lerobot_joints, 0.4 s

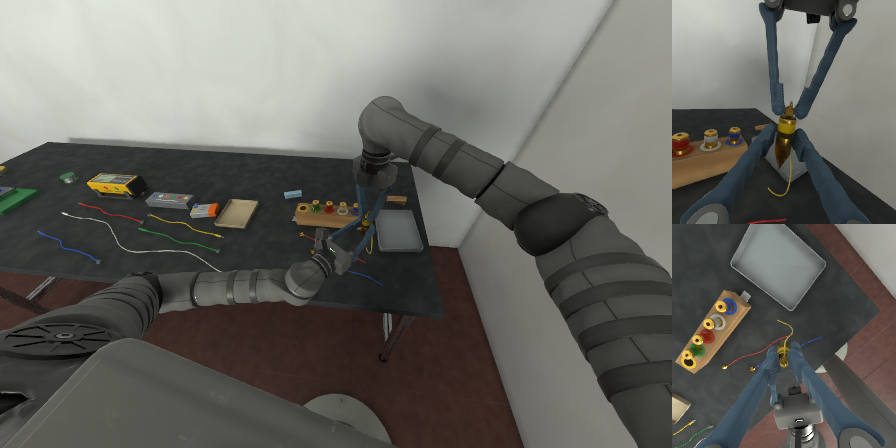R joints 85 1 -77 69 125 -125 -41, 560 76 198, 0 0 -100, -47 -88 0, 12. L joints 29 46 -69 121 -36 -50 -74, 554 79 149, 91 -42 0, -42 -91 0, 28. Camera 97 24 628, 66 21 -72, 30 -95 0
{"right_j1.pos": 85.1, "right_j2.pos": 0.7, "right_j3.pos": -76.8, "right_j4.pos": 69.5, "right_j5.pos": 124.9, "right_j6.pos": -125.3, "right_j7.pos": -40.5, "right_grip.pos": 10, "left_j1.pos": 29.3, "left_j2.pos": 46.0, "left_j3.pos": -68.8, "left_j4.pos": 121.4, "left_j5.pos": -36.1, "left_j6.pos": -50.1, "left_j7.pos": -73.9, "left_grip.pos": 22}

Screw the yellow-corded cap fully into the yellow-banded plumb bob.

{"right_j1.pos": 85.6, "right_j2.pos": 0.7, "right_j3.pos": -77.3, "right_j4.pos": 69.5, "right_j5.pos": 125.1, "right_j6.pos": -124.7, "right_j7.pos": -38.4, "right_grip.pos": 0, "left_j1.pos": 28.9, "left_j2.pos": 45.5, "left_j3.pos": -68.5, "left_j4.pos": 121.6, "left_j5.pos": -35.3, "left_j6.pos": -51.7, "left_j7.pos": -74.3, "left_grip.pos": 0}
